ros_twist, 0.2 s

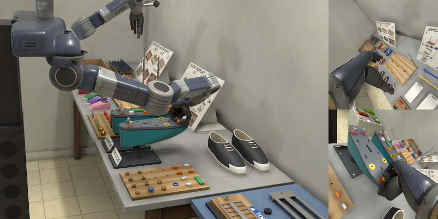R 554 -37 152, -3 5 -100, -48 87 6, 10, tips 17 29 106, 18 65 108, 7 43 74, -10 40 66, -21 39 60. L 540 559 428, -1 0 -100, -34 -94 0, 96, tips 15 12 123, 21 -106 124, 4 -106 125, -13 -107 122, -28 -104 102. Base. Camera -42 -1451 753, 33 88 -33, 94 -33 6

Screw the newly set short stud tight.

right_twist: {linear: {x: 0.000, y: 0.004, z: 0.005}, angular: {x: 0.00, y: 0.02, z: 0.72}}
right_gripper: {position: 0.011}
right_thumb: {thumb_x: 0.000, thumb_y: 0.000, thumb_z: 0.000}
right_index: {index_x: 0.000, index_y: 0.000, index_z: 0.000}
right_middle: {middle_x: 0.000, middle_y: 0.000, middle_z: 0.000}
right_ring: {ring_x: 0.000, ring_y: 0.000, ring_z: 0.000}
right_little: {little_x: 0.000, little_y: 0.000, little_z: 0.000}
left_twist: {linear: {x: 0.000, y: 0.002, z: -0.001}, angular: {x: 0.00, y: 0.00, z: 0.00}}
left_gripper: {position: 0.096}
left_thumb: {thumb_x: 0.000, thumb_y: 0.000, thumb_z: 0.000}
left_index: {index_x: 0.000, index_y: 0.000, index_z: 0.000}
left_middle: {middle_x: 0.000, middle_y: 0.000, middle_z: 0.000}
left_ring: {ring_x: 0.000, ring_y: 0.000, ring_z: 0.000}
left_little: {little_x: 0.000, little_y: 0.000, little_z: 0.000}
cmd_vel: {linear: {x: 0.000, y: 0.000}, angular: {z: 0.00}}
